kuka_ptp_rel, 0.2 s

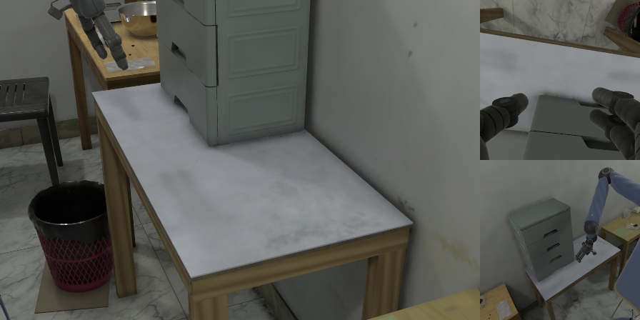R joints 108 7 -117 132 -70 -20 119, 550 50 231, 34 2 -94, -5 100 0, 80, tips 0 -52 177, 15 50 178, -15 50 178. Torso joints 783. Base. Camera 224 -1342 695, 37 81 -46, 91 -42 0

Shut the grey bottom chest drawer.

END
